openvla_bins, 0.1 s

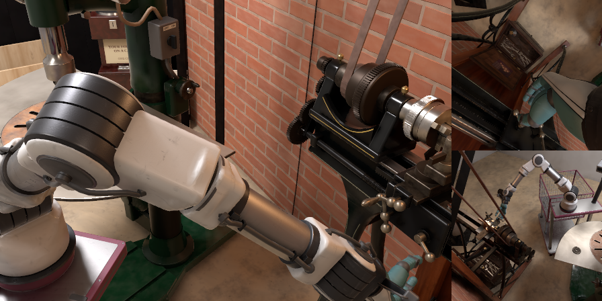R 320 208 785, 79 -28 55, -7 84 53, 30, tips 15 24 124, 21 69 126, 4 69 126, -12 70 121. Camera 1568, 0 -83 -56

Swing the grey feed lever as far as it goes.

130 127 128 127 128 126 80 128 128 128 128 128 128 128 128 128 128 128 128
